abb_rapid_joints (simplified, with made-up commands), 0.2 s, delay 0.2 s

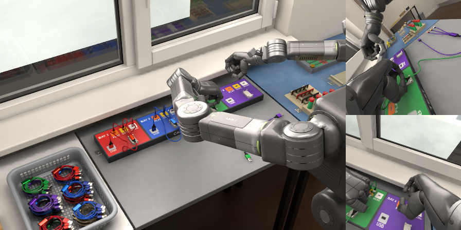R joints 77 29 -83 84 42 -45 76, 638 -38 107, 13 40 -91, 99 0 14, 5, tips 18 32 107, 18 62 108, 7 43 75, -10 40 66, -22 39 60. L joints 76 24 -85 50 129 -61 -83, 584 80 39, 1 -21 -98, 1 98 -21, 0, tips 17 -41 104, 20 -51 106, 6 -46 59, -10 -44 53, -23 -44 48. Torso joints 243. Base. Camera -457 890 1160, 64 -39 -67, -52 -86 0
T_ROB_R: MoveAbsJ [77.0,28.8,-83.5,83.6,41.8,-44.7,76.0], v10, fine, tool0;
T_ROB_R: g_MoveTo 5.3;
T_ROB_R: Set_thumb [17.7,32.3,106.5];
T_ROB_R: Set_index [18.2,61.9,108.1];
T_ROB_R: Set_middle [6.6,43.2,74.6];
T_ROB_R: Set_ring [-10.0,40.1,65.8];
T_ROB_R: Set_little [-21.6,39.2,59.8];
T_ROB_L: MoveAbsJ [76.2,23.8,-85.5,50.0,129.1,-61.2,-83.3], v10, fine, tool0;
T_ROB_L: g_MoveTo 0.0;
T_ROB_L: Set_thumb [17.0,-41.3,104.4];
T_ROB_L: Set_index [20.0,-51.1,105.7];
T_ROB_L: Set_middle [6.4,-46.4,59.1];
T_ROB_L: Set_ring [-10.0,-43.9,53.4];
T_ROB_L: Set_little [-23.1,-43.9,47.9];
Set_torso [243.2];
Set_base [0.0,0.0,0.0];

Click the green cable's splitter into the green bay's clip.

T_ROB_R: g_MoveTo 5.0;
T_ROB_R: Set_thumb [17.6,32.2,106.6];
T_ROB_R: Set_index [18.2,62.0,108.2];
T_ROB_R: Set_middle [6.6,43.2,74.7];
T_ROB_R: Set_ring [-10.0,40.1,65.9];
T_ROB_R: Set_little [-21.4,39.2,59.9];
T_ROB_L: MoveAbsJ [75.9,23.7,-85.4,49.7,129.1,-61.1,-83.7], v20, fine, tool0;
T_ROB_L: Set_thumb [17.0,-39.3,104.4];
T_ROB_L: Set_index [20.0,-53.1,106.7];
T_ROB_L: Set_middle [6.4,-44.3,66.0];
T_ROB_L: Set_ring [-9.9,-41.8,58.4];
T_ROB_L: Set_little [-20.9,-40.5,53.0];
Set_base [0.0,0.1,0.0];
